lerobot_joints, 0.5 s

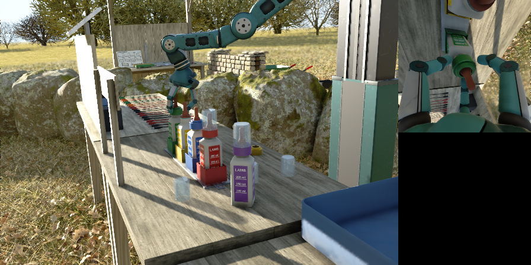R joints 27 47 41 -3 -110 -8, 550 -244 971, 27 -10 -96, 90 -32 28, 57, tips 0 -37 153, 32 18 152, -32 18 153. Torso joints 836. Base. Camera 967 1092 1250, -34 -90 -26, -93 37 -5
{"j1.pos": 27.3, "j2.pos": 46.5, "j3.pos": 40.5, "j4.pos": -3.4, "j5.pos": -110.3, "j6.pos": -8.0, "grip.pos": 39, "thumb_x.pos": 0.0, "thumb_y.pos": -36.8, "thumb_z.pos": 152.8, "index_x.pos": 32.0, "index_y.pos": 18.5, "index_z.pos": 152.2, "middle_x.pos": -32.0, "middle_y.pos": 18.5, "middle_z.pos": 152.6, "t1.pos": 835.8, "forward.pos": 0.0, "left.pos": 0.0, "turn_left.pos": 0.0}

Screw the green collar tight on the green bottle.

{"j1.pos": 27.0, "j2.pos": 46.2, "j3.pos": 41.1, "j4.pos": -23.1, "j5.pos": -94.0, "j6.pos": -74.0, "grip.pos": 39, "thumb_x.pos": 0.0, "thumb_y.pos": -36.8, "thumb_z.pos": 152.8, "index_x.pos": 31.5, "index_y.pos": 18.0, "index_z.pos": 152.4, "middle_x.pos": -32.3, "middle_y.pos": 18.5, "middle_z.pos": 152.7, "t1.pos": 835.8, "forward.pos": 0.0, "left.pos": 0.0, "turn_left.pos": 0.0}
